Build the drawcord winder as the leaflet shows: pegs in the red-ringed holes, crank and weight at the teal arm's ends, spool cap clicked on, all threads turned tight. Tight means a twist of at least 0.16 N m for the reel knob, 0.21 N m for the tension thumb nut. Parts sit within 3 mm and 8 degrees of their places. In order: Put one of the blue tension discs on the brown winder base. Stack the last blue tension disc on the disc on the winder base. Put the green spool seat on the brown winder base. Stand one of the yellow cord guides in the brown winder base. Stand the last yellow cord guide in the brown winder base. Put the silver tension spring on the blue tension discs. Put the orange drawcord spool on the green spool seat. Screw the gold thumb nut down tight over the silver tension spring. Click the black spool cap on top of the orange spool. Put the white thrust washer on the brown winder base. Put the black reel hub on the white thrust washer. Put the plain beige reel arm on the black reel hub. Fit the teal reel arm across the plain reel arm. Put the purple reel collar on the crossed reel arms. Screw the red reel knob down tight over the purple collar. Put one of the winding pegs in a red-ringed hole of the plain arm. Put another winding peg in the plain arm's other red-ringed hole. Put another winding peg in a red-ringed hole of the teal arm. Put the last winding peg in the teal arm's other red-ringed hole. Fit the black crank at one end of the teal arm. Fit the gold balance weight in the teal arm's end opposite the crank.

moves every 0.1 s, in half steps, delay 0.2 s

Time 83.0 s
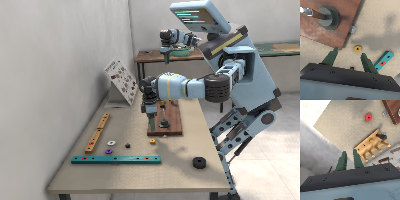C522 R526606678500600501446500416020e580571730 L491639488500600501512501401070e560579453

L500528494
L500516500
L500506500
L500502500
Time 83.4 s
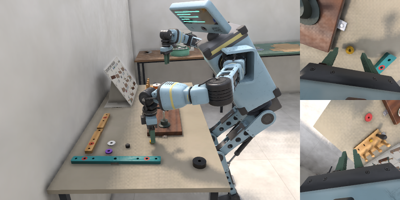C522 R526606678500600501446500416020e580571730 L491648484500600500512500401070e560581453

hold
hold
L502518501500500500482
L502532501
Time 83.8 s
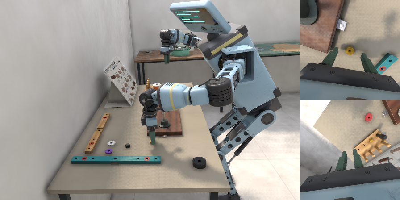C522 R526605678500600501446500416020e580571730 L490648484499600500512500401070e560581453

L500524500
hold
hold
hold
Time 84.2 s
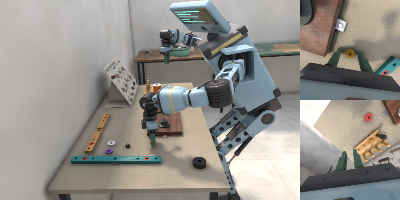C522 R526605678500600501446500416020e580571730 L490653484499600500512500401052e560582453

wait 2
L500500500500500500460
L500500500500500500460
L500500500500500500460
L500500500500500500471
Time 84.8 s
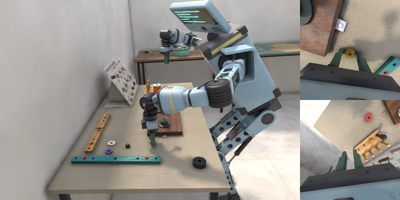C522 R526606678500600501446500416020e580571730 L490653484499600500512500401029e560582453

hold
hold
L500486500
L499462502
L501432508e503476497
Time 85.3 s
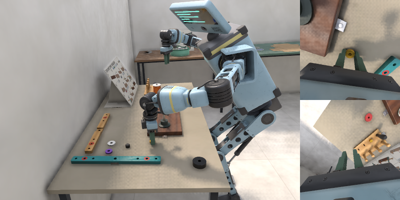C522 R526606678500600501446500416020e580571730 L491652484499600500512500401026e560582453

L506408521e503468497
L515400538
L521404559
L525416576
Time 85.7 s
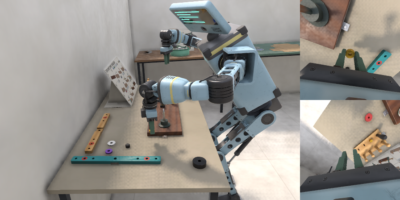C522 R526606678500600501446500416020e580571730 L492633488499600500512500401026e561577452

L530430588
L535442595e466474521
L536452600e464474527
L538462605e457480532
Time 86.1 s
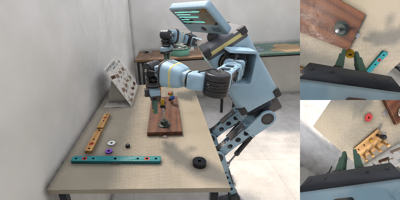C522 R526605678500600501446500416020e580571730 L499617507499600500512500401026e556572456

L539470606e451478543
L538476607e448474550
L540480612
L541486610
